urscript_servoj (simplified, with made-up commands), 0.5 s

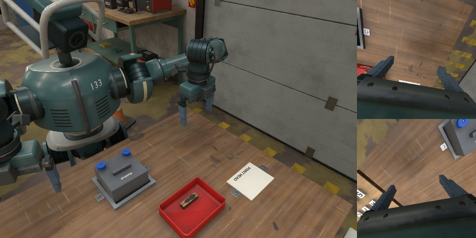R joints 110 43 -81 107 -68 107 -99, 395 -168 151, -1 0 -100, 22 98 0, 110. L joints 144 77 -113 125 117 -108 64, 304 322 135, 0 1 -100, -25 97 1, 110. Torso joints 261. Base. Camera 843 -44 586, -71 39 -59, 49 87 0
right: servoj([1.9276, 0.7520, -1.4098, 1.8630, -1.1805, 1.8710, -1.7307])
right: rq_move(0)
left: servoj([2.5080, 1.3374, -1.9647, 2.1803, 2.0407, -1.8851, 1.1212])
left: rq_move(0)
set_torso([0.261])
set_base([0.000, 0.000, 0.0000])

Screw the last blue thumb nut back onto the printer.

halt
